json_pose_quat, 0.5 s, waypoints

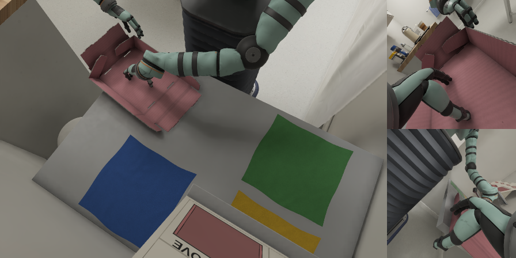R 237 -306 835, 5 34 -94, 14 93 35, 70, tips 13 -2 104, 17 81 105, 3 81 105. L 400 -165 814, 1 -2 -100, -7 100 -2, 76, tips 14 3 104, 18 -86 105, 3 -85 105. Base. Camera 718 282 1598, -30 -21 -93, -51 86 -3
{"right": {"position": [0.237, -0.306, 0.835], "rotation": [0.015, 0.075, 0.982, 0.175], "gripper": 0.070, "thumb": [0.013, -0.002, 0.104], "index": [0.017, 0.081, 0.105], "middle": [0.003, 0.081, 0.105]}, "left": {"position": [0.400, -0.165, 0.814], "rotation": [0.003, -0.036, 0.999, -0.009], "gripper": 0.076, "thumb": [0.014, 0.003, 0.104], "index": [0.018, -0.086, 0.105], "middle": [0.003, -0.085, 0.105]}, "base": [0.000, 0.000, 0.000]}

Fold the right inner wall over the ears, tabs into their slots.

{"right": {"position": [0.219, -0.353, 0.843], "rotation": [0.014, 0.076, 0.981, 0.175], "middle": [0.003, 0.080, 0.105]}, "left": {"position": [0.400, -0.162, 0.806], "rotation": [0.001, -0.037, 0.999, 0.002], "gripper": 0.075, "middle": [0.004, -0.084, 0.106]}}
